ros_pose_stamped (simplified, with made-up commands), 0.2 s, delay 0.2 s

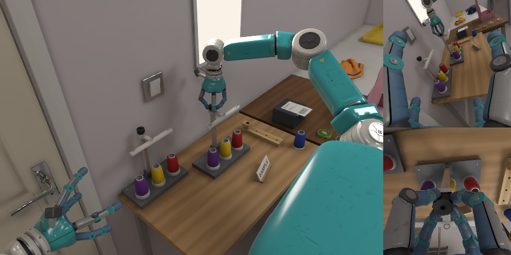R 556 -339 232, 2 0 -100, -83 -56 -2, 20, tips 0 -21 123, 14 0 122, 0 12 121, -18 0 122. L 462 245 325, 5 -99 -11, -94 -9 33, 126, tips 0 73 123, 73 0 123, 0 -73 123, -73 0 123. Base. Camera 5 450 821, 53 -62 -58, -79 -61 -5
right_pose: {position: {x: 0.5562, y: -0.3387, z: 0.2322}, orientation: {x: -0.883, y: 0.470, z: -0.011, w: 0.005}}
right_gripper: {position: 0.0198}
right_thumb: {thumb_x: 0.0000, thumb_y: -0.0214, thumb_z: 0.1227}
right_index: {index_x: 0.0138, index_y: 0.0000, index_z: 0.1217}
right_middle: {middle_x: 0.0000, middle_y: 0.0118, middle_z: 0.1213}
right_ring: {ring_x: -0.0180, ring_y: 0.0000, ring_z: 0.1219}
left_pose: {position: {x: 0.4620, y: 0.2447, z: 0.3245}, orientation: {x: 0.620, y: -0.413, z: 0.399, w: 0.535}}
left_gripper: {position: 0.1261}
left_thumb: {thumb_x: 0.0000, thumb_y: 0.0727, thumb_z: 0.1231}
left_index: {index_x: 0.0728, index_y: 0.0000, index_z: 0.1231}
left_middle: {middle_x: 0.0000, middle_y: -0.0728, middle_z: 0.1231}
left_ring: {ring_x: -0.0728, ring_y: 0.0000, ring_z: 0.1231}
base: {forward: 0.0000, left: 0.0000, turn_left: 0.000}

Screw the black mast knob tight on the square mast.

right_pose: {position: {x: 0.5558, y: -0.3375, z: 0.2347}, orientation: {x: -0.839, y: 0.544, z: -0.010, w: 0.005}}
right_gripper: {position: 0.0054}
right_thumb: {thumb_x: 0.0000, thumb_y: 0.0033, thumb_z: 0.1079}
right_index: {index_x: -0.0162, index_y: -0.0010, index_z: 0.1007}
right_middle: {middle_x: -0.0015, middle_y: -0.0162, middle_z: 0.1003}
right_ring: {ring_x: 0.0129, ring_y: -0.0010, ring_z: 0.0999}
left_pose: {position: {x: 0.4618, y: 0.2449, z: 0.3246}, orientation: {x: 0.620, y: -0.413, z: 0.399, w: 0.535}}
